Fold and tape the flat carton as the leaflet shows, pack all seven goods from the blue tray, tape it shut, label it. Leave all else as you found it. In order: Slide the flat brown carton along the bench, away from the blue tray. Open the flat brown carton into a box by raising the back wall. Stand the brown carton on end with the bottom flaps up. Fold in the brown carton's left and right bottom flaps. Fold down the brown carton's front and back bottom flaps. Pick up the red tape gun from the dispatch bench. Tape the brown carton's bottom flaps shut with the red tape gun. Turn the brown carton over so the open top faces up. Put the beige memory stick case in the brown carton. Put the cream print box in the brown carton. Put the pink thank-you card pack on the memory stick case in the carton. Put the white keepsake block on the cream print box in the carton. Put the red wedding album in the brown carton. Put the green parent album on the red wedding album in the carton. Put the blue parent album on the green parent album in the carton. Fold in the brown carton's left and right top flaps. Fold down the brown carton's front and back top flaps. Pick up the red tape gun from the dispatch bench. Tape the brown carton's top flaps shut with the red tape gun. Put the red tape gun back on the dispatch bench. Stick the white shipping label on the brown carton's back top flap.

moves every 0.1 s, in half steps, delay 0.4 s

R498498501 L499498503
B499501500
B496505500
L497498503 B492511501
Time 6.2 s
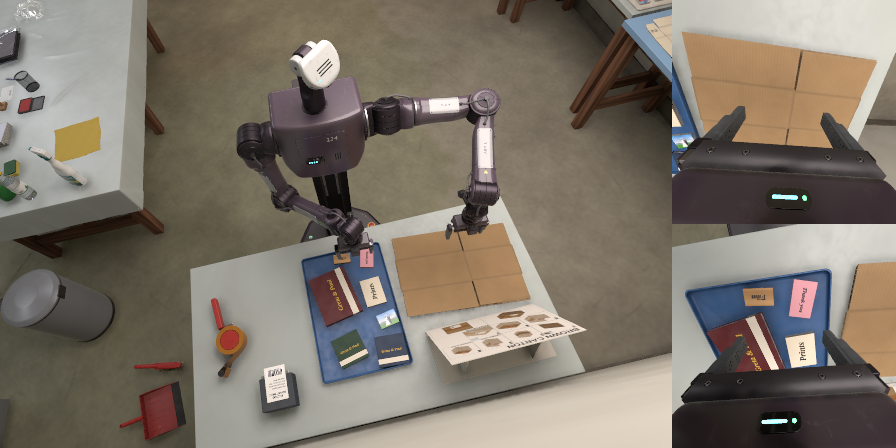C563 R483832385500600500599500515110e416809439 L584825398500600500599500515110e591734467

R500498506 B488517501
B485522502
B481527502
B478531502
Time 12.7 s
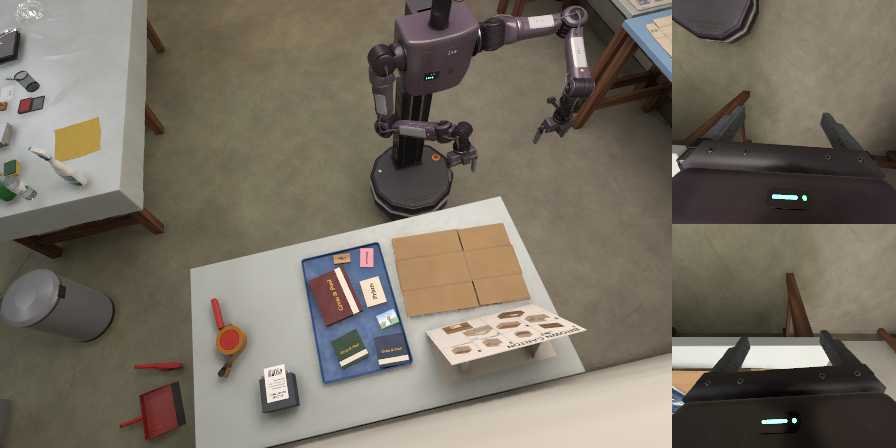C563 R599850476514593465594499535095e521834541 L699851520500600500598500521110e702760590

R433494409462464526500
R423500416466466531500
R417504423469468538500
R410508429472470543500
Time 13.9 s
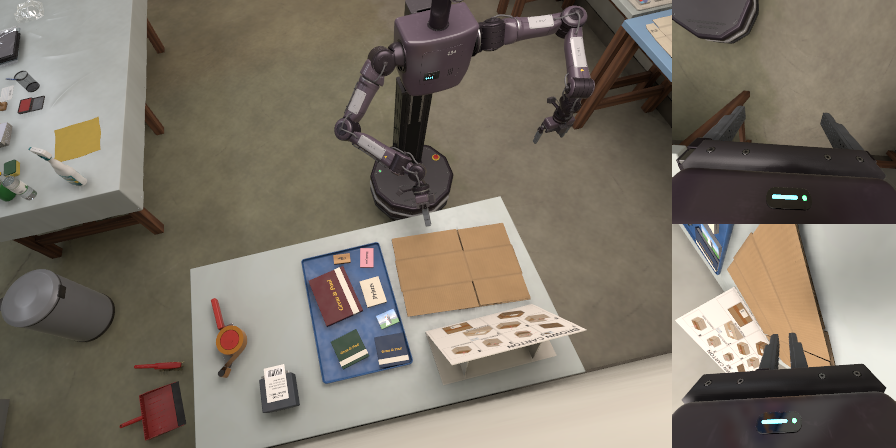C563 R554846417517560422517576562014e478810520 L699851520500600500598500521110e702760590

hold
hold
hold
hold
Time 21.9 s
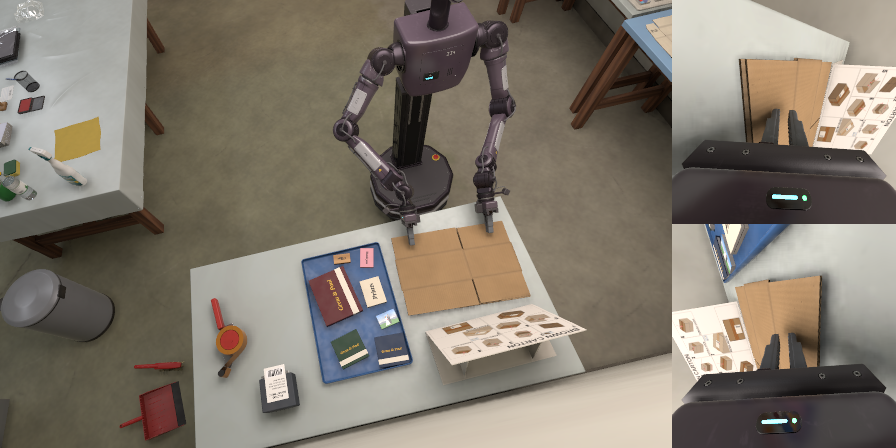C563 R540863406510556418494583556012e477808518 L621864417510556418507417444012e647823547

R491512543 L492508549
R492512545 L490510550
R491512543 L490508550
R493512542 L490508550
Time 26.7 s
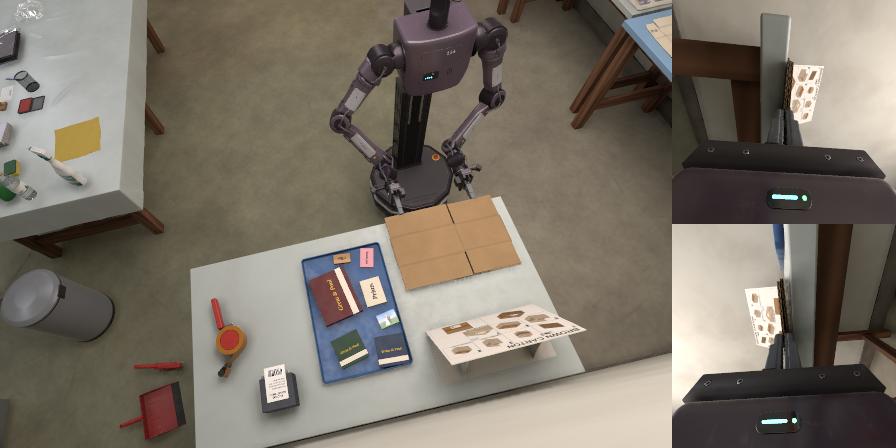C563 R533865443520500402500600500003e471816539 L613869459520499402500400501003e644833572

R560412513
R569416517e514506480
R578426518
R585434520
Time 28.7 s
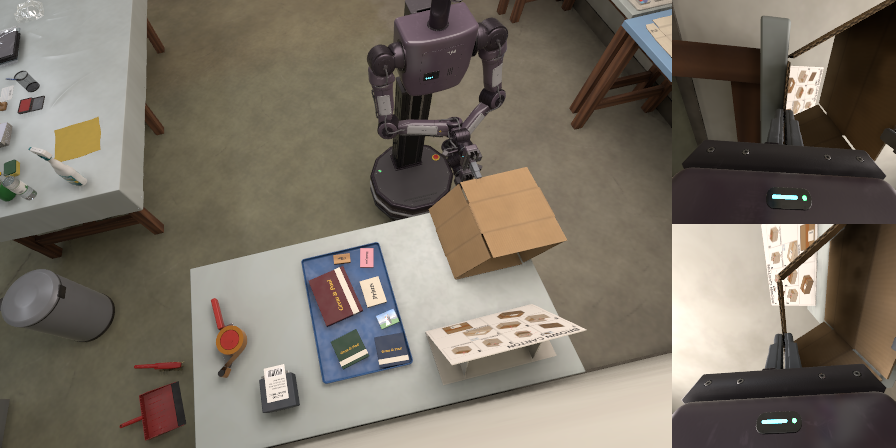C563 R611827458519500402500600500003e526833541 L613869459521499402500400501003e644834572

hold
R494496502
R469478496
R442460490
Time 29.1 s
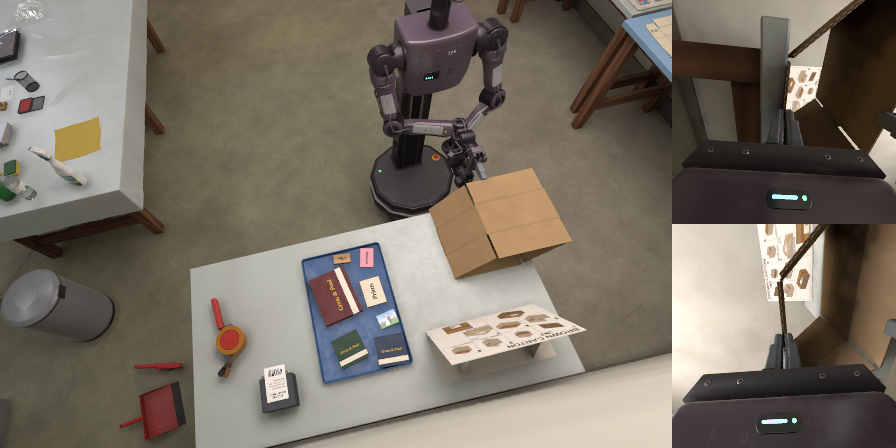C563 R616831459519500402500600500003e530833542 L613869459521499402500400501003e644834572

R428456487 L496500501502502499500
R423462484e430496482 L496500501502502499510
R421468485e428492482 L496500501500502500505
R421474485e428490488 L497500503500502500519
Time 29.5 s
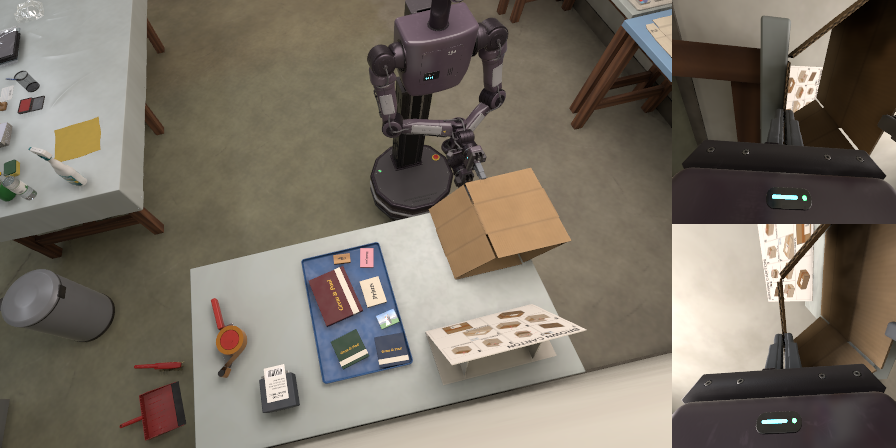C563 R613829459520500402500600500003e527833541 L613869459521499402500400501003e644834572

R423482486e430488494
R428488487e435484497 L499500503
R455492492
L500498506500500500523
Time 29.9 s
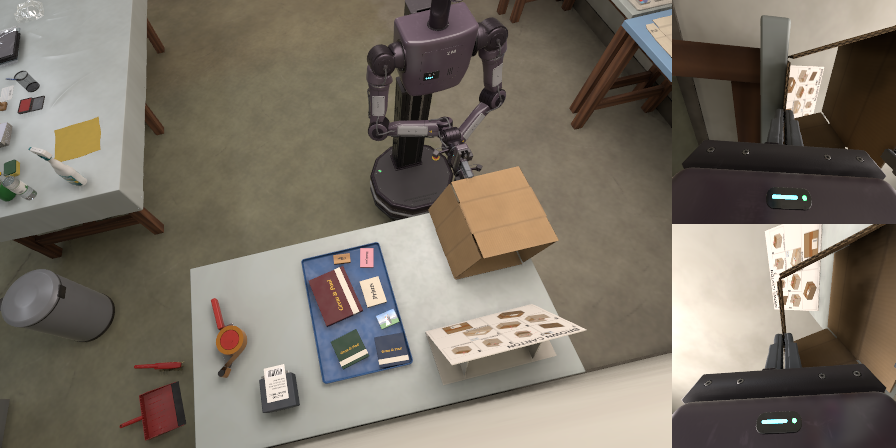C563 R597821455521500402500600500003e511833538 L613869459521499402500400501003e644833572

L498496530499500498500
L495492554499498492505
L504484547498494475500
L515474526497488454500
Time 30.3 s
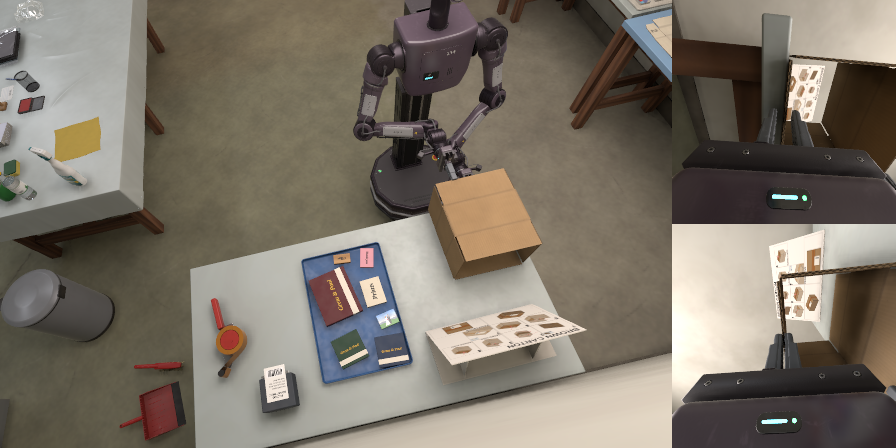C563 R582818452521500402500600500003e497830537 L613869459520500402500400500022e645833572

L525466512495484441500e483506506
L529460505494482434500e476508517
L532460506496482432500e477506520
L530460507496482432500e482504517
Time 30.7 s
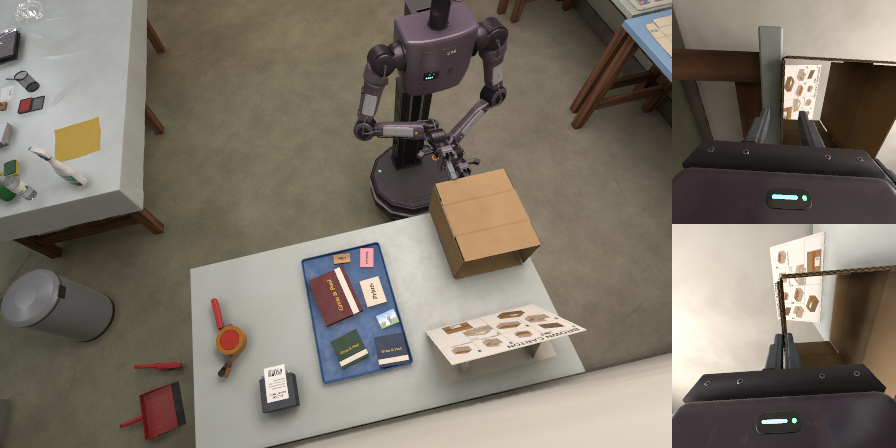C563 R583818453520500402500600500003e498830537 L613868467522498402491400500040e646834577

L530460507496482432500e486504515
L529460505496482432500e492502513
L527460505496482432500e498502513
L525462504496482432500e504500511
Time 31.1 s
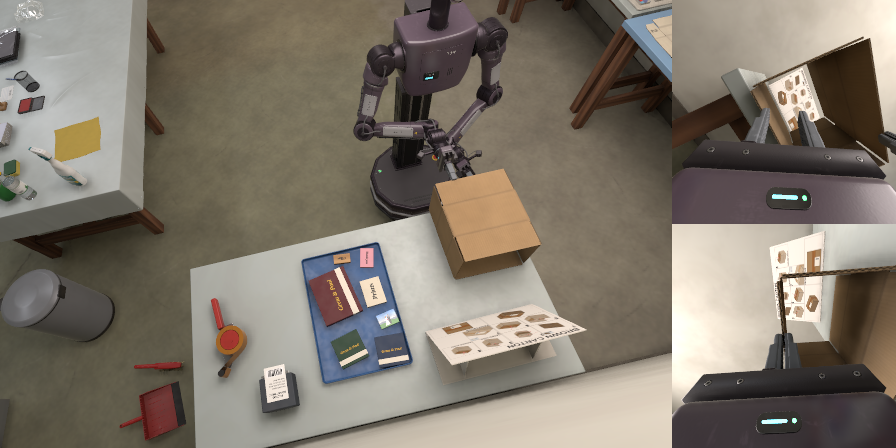C563 R583818452520500402500600500003e498830537 L619860469529482406445416499040e642835580

L524464502494484434500e514498504
L524466496495486442500e526494489
L520476478497490459500
L518484460498494475500
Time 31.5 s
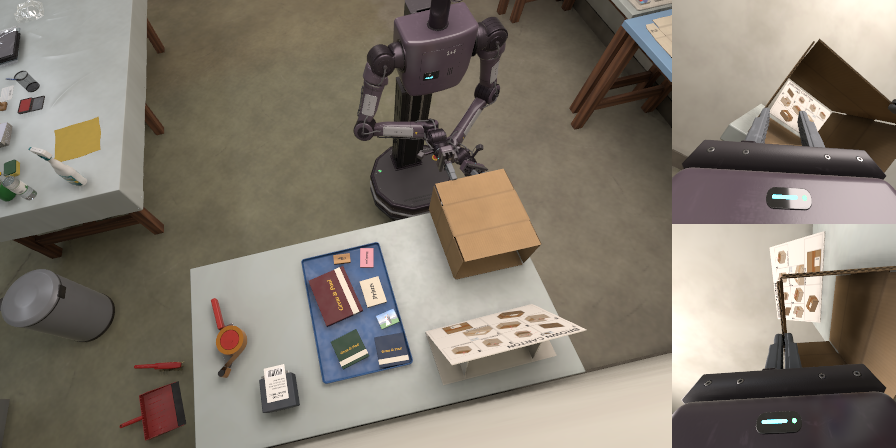C563 R583818452520500402500600500003e498830537 L625851470527464411411455491040e641835583

L514492447
L511498446499500498460
L505498466
L501498489
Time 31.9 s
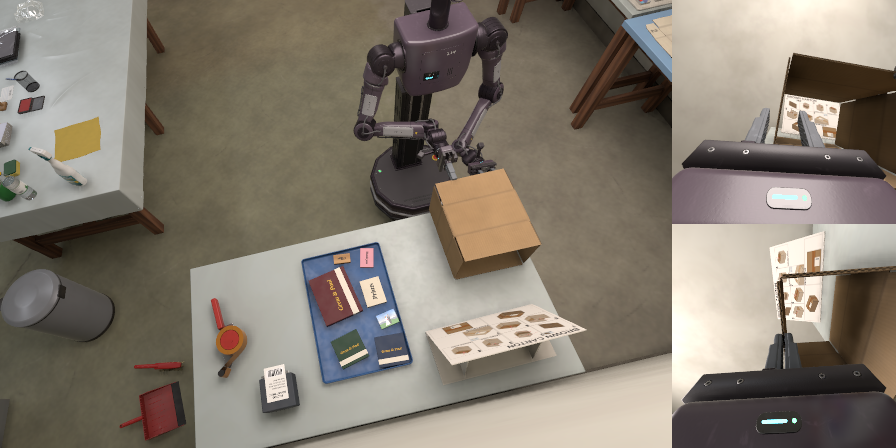C563 R583818453520500402500600500003e498830537 L630844468518451415402495482040e645834581

hold
hold
hold
hold
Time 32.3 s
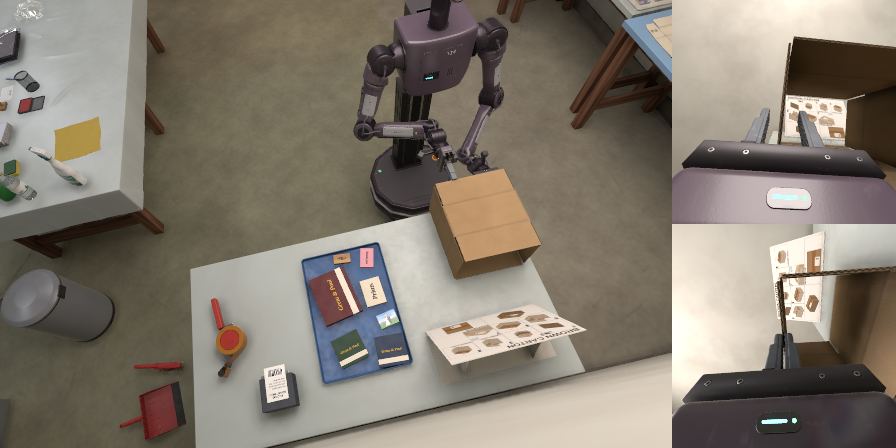C563 R583818452520500402500600500003e498830537 L633844457517450415402500481040e643834573

hold
hold
L499498503500500500500
hold
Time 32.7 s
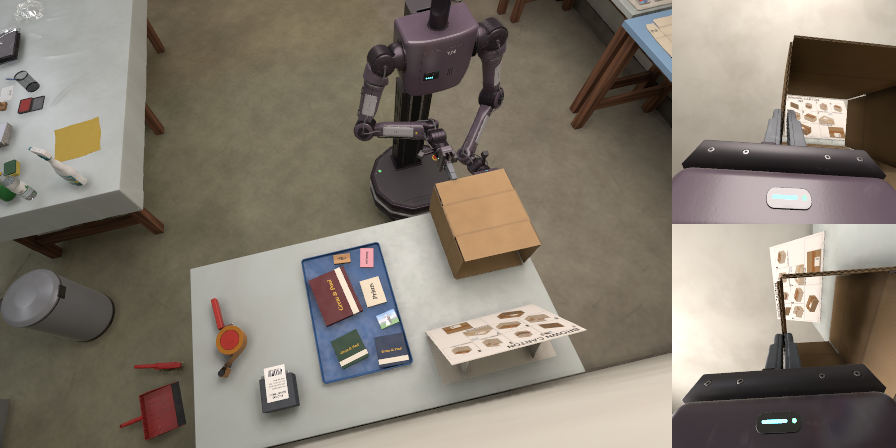C563 R583818452520500402500600500003e498830537 L633844457517450415402500481004e643834573

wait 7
R497500503 L496500501
hold
hold
hold
R500500500500500500519
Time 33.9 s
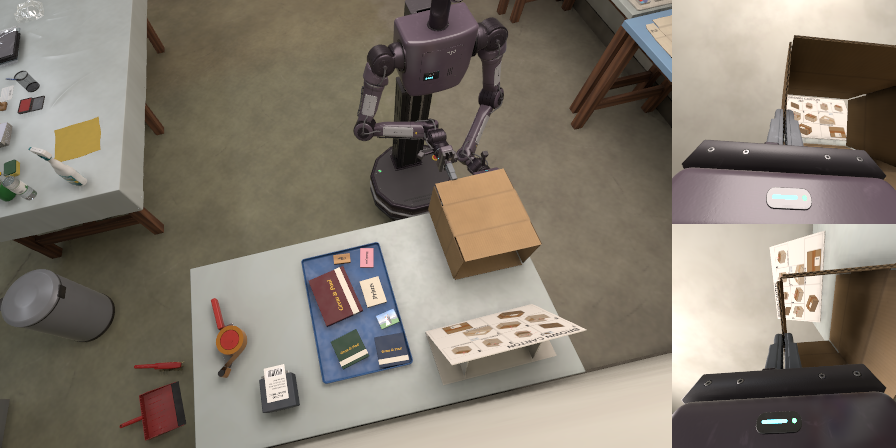C563 R583818452520500402500600500003e498830537 L633844457517450415402500480003e643834573

hold
hold
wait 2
R499498503
hold
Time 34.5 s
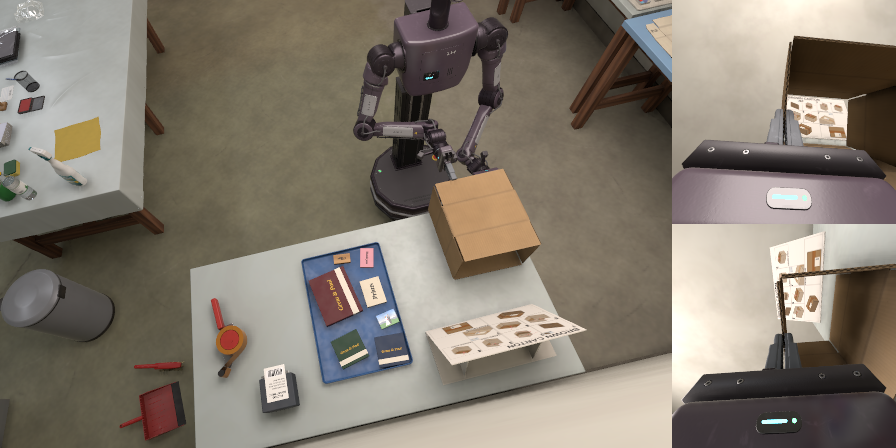C563 R582818452520500402500600500006e498830537 L633844457517450415402500480003e643834573

hold
R496500518501500502515
R490500544499500503500
R481508549492504513518e496512550
R473520532484510533500e503516558
R470528512476514548500e505512547
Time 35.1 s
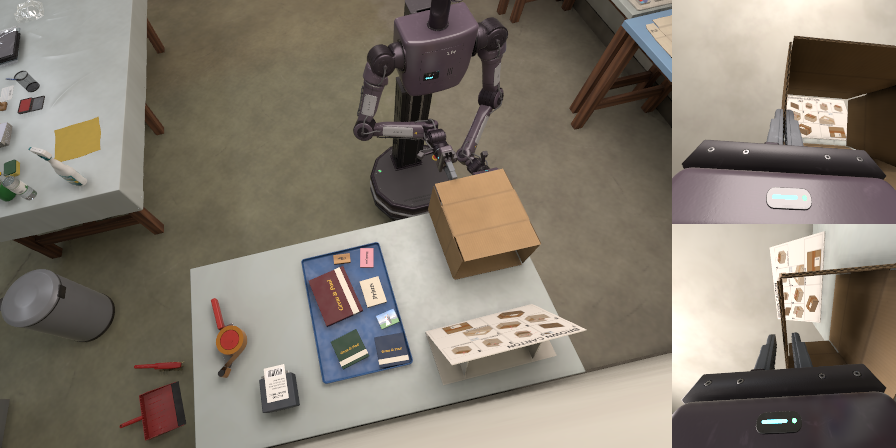C563 R582818452520500402500600500022e498830537 L633844457517450415402500480003e643834573

R470534498471516557500e504506524
R468536492469518559500e503502516
R467536490468518560500e508506525
R468538494468518562500e508506525
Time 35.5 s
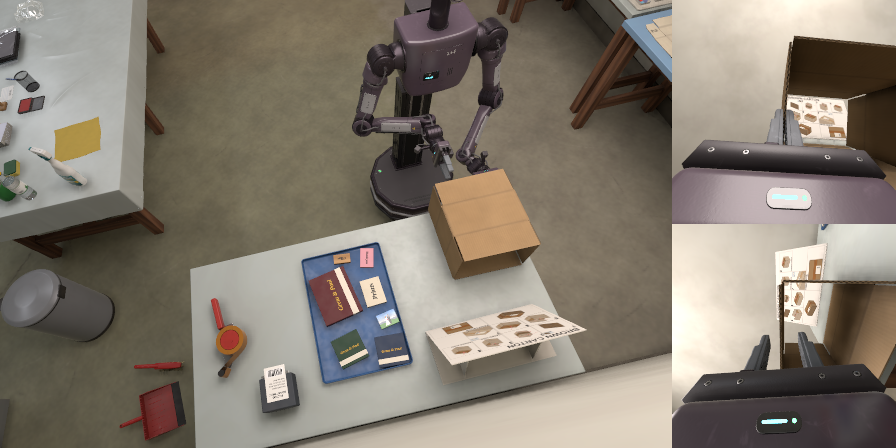C563 R579820461517497401487599494040e496832546 L633844457517450415402500480003e643834573

R471538495470518561500e506502506
R470536493470518561500e508502504
R470534493470518561500e509502501
R474536492471516558500e513504500
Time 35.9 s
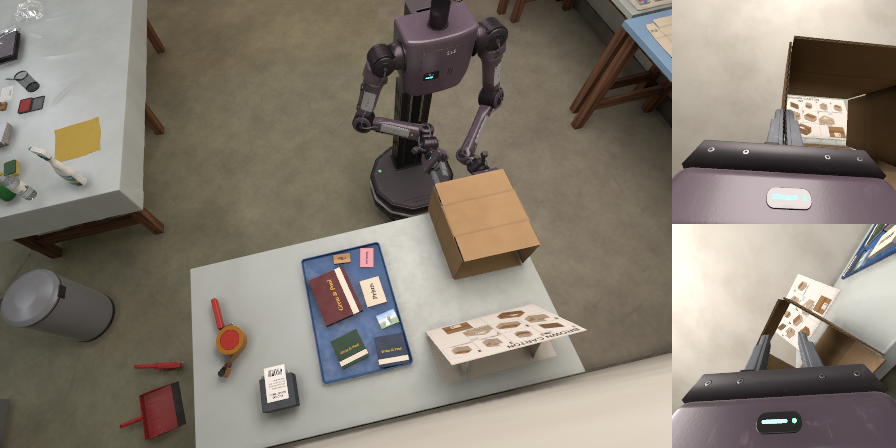C563 R572828459509479403444580478040e497833552 L633844457517450415402500480003e643834573

R475534489472516554500e516504492
R483528481477514544500
R494516464486508528500
R504508450494504515500
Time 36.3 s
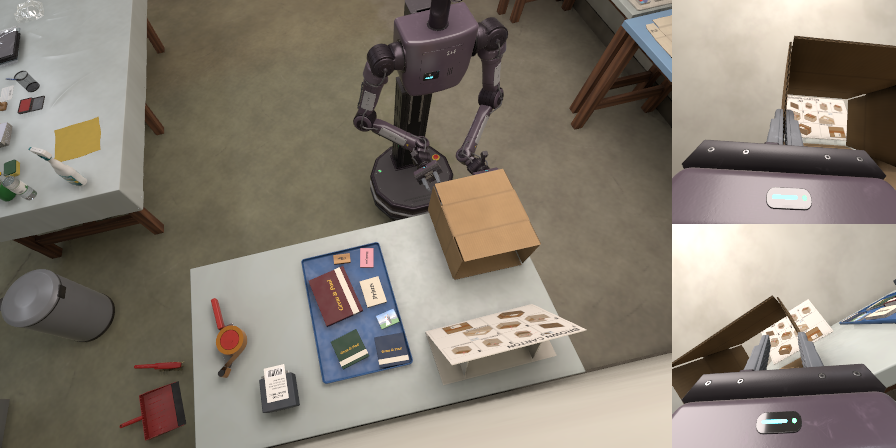C563 R565837458510461408411538474040e499834554 L633844457517450415402500480003e643834573

R510502442498502505500
R510498454500500500460
R506498479
hold
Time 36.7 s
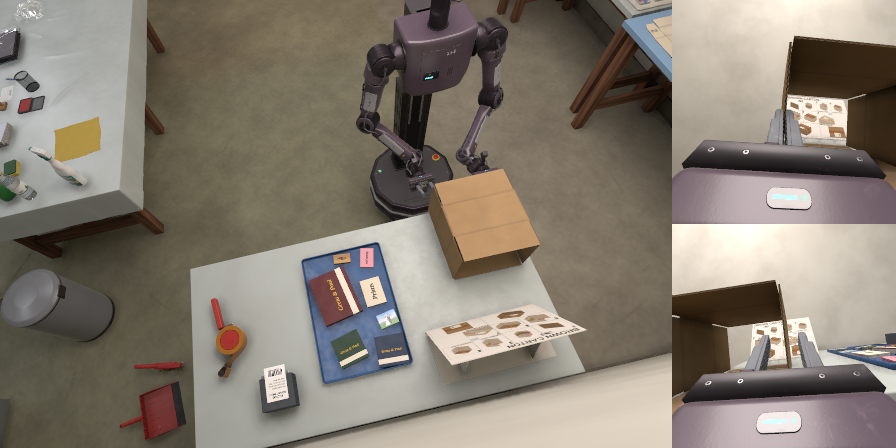C563 R562843452517450415402503479040e502834550 L633844457517450415402500480003e643834573

R499498503500500500500
hold
hold
hold
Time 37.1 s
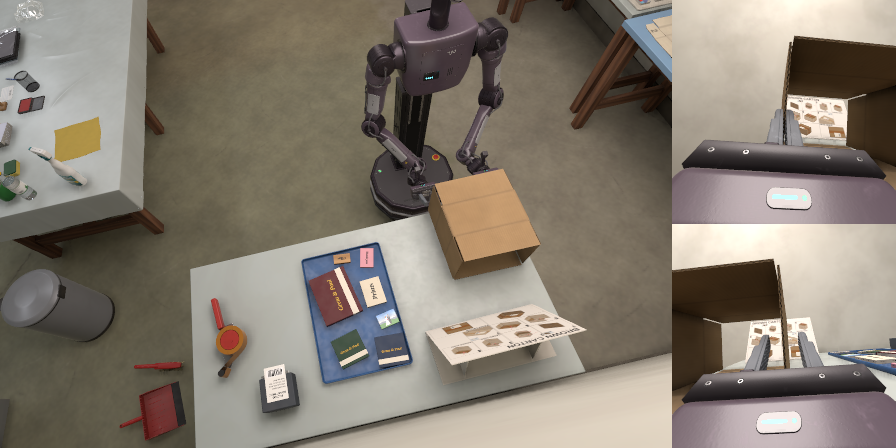C563 R564844443517450415402500480039e508834544 L633844457517450415402500480003e643834573

hold
hold
hold
hold
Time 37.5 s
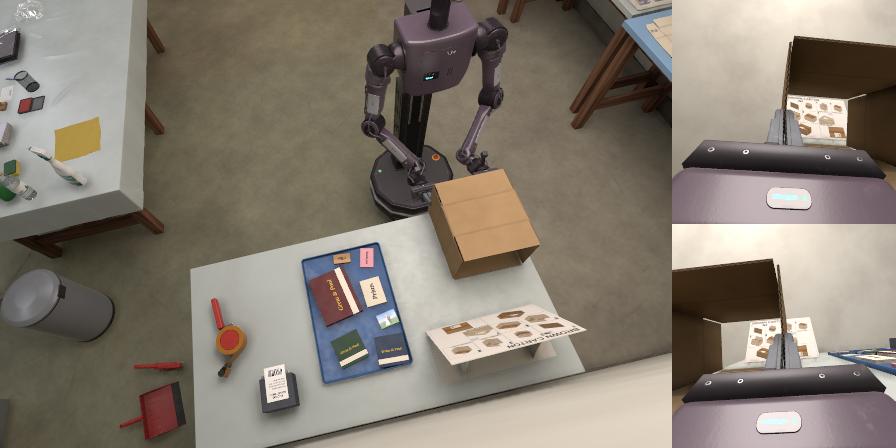C563 R563844443517450415402500480003e508834544 L633844457517450415402500480003e643834573

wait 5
R500458500511500502500e444484479 L500458500511500502500e561484507
R499422498523500505500e396466462 L500422500525500506500e613464510
R498410501530500507500e399458465 L501408502530500507500e609456511
R500404500530500507500 L502406499532500506500
R502404493532500506500 L504402492532500508500
R502408489534500505500 L502408489532500508500
R504414486534500505500 L502414487534500507500
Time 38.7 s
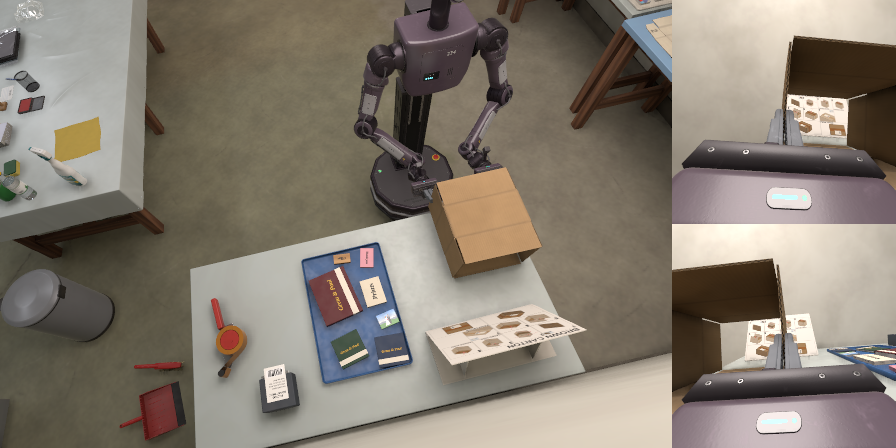C563 R564836442518460410402500481003e496830541 L633836456518459410402500480003e656830574

R504422486534500505500 L503420484534500507500
R505428484532498506500 L502428482532500508500
R506436479532498506500e501468441 L503436478532500508500e520468447
R507444478532498506500e501462436 L500444477532500508500e522464446
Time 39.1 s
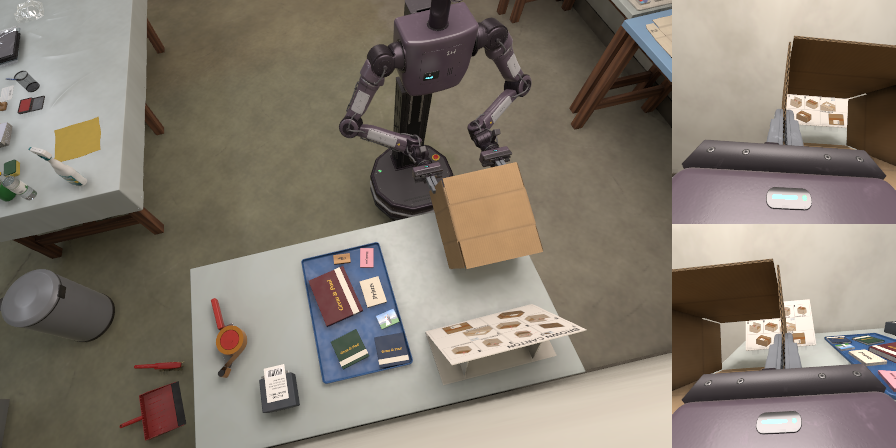C563 R564816440519486403402500481003e482823536 L633816455519486403402500480003e671822576

R509448478532498506500e528492465 L502448476532502508500e484500459
R507454477532498506500e580536492 L502454476532500508500e421546459
R504462475534500505500e626554497 L506462475532500508500e372560440
R503474472534500505500e650536487 L507472470534500507500e356538420
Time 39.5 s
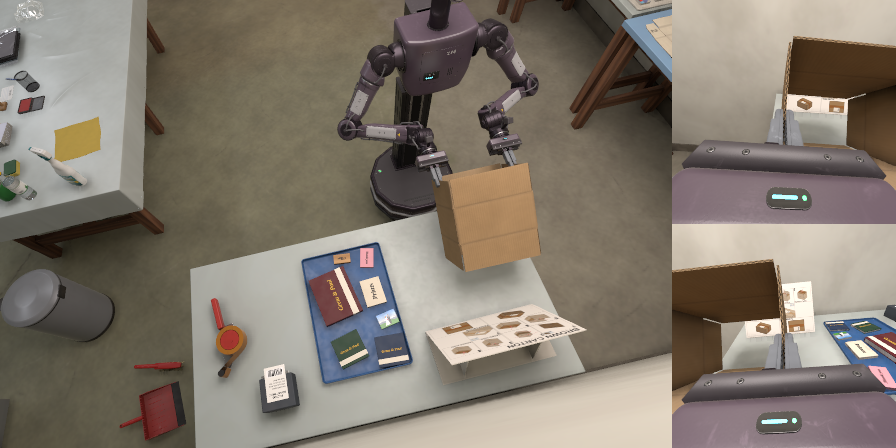C563 R565800436519514403402500480003e482818526 L634800450520514403402500480003e675816568

R505480466535500505500e646502469 L508478468535500509500e373498406
R507482464536500507500e622474456 L507484464535500509500e404468406
R506490462534500507500e607458455 L506492462534500507500e429452414
R509500465538500506500 L512498460539500508500
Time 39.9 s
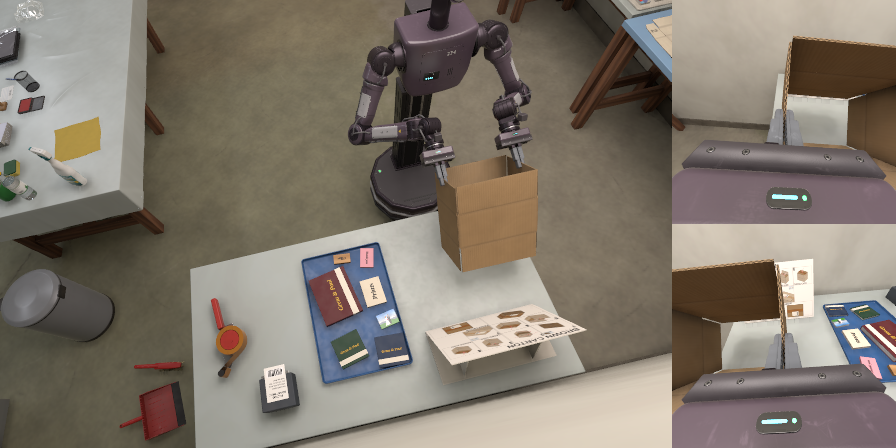C563 R566790430518540410402499480003e497822521 L635790444518540410402500480003e661822556

R510502463536500507500 L510504461539500508500
R509508463532500508500 L506510462534500507500
R507514466530500507500 L505516466532500506500
R504518475525500504510 L502520476527500504510
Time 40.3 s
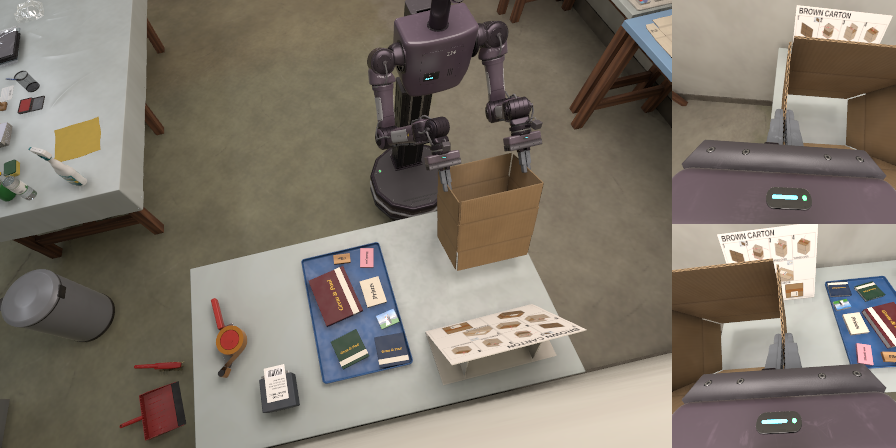C563 R567787421515564425402500480003e525818513 L637787436515564424402500480003e638818538

R503516490513500502504 L501518489514500504504
R502512499502500499525 L500512500503498501525
L499506504500498500500
R501502502
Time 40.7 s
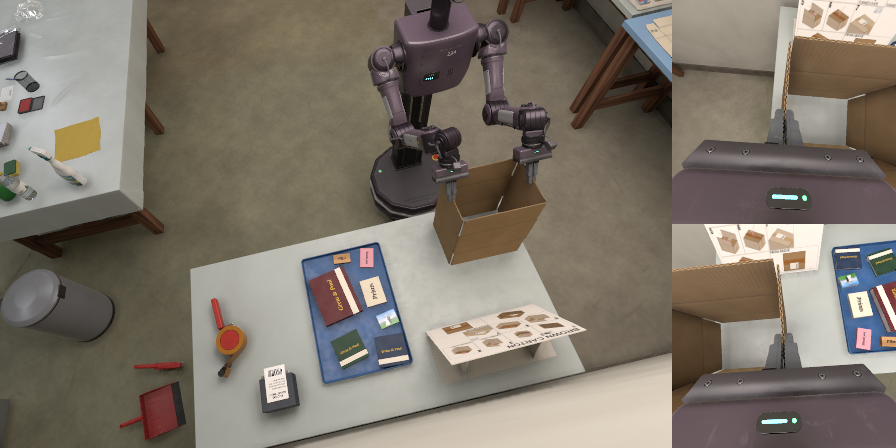C563 R570790413510583446402500480003e536805503 L639790427511583445402500480003e632804524

hold
hold
hold
hold
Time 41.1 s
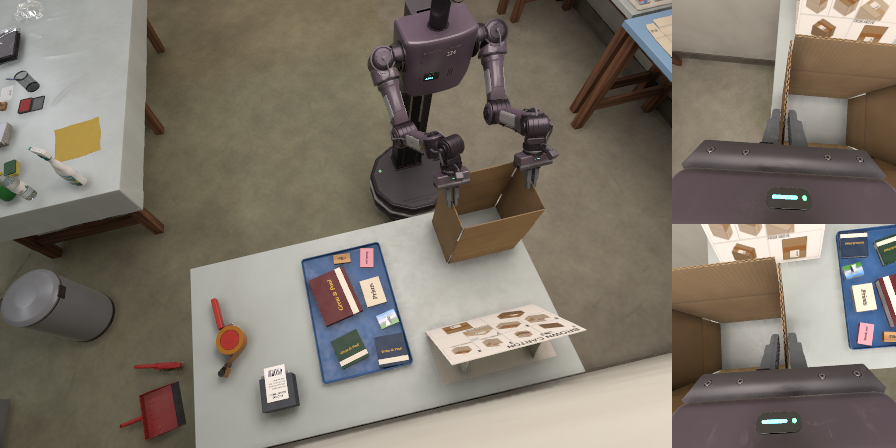C563 R570792411510587451402500481013e537802502 L639793425510587451402500480013e632802522

hold
hold
hold
R499480503 L501480502
